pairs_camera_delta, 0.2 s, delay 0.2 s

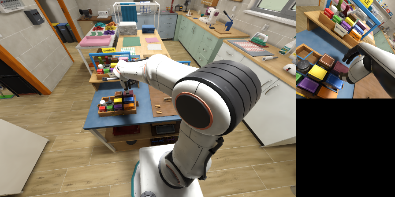R -156 -66 765, 0 66 75, -12 -74 66, 48, tips 22 31 177, 34 101 178, 9 101 178, -14 60 79, -32 60 72. Base. Camera 686, 0 -65 -76

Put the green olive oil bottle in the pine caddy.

position x=+0 y=-6 z=-8 rotation rx=-0.1 ry=+0.0 rz=-0.1 grip=-1 thumb thumb_x=+0 thumb_y=+1 thumb_z=+0 index index_x=+0 index_y=+0 index_z=+0 middle middle_x=+0 middle_y=+0 middle_z=+0 ring ring_x=+0 ring_y=-2 ring_z=+8 little little_x=+2 little_y=-3 little_z=+8 | base forward=+0 left=+0 turn_left=+0.0
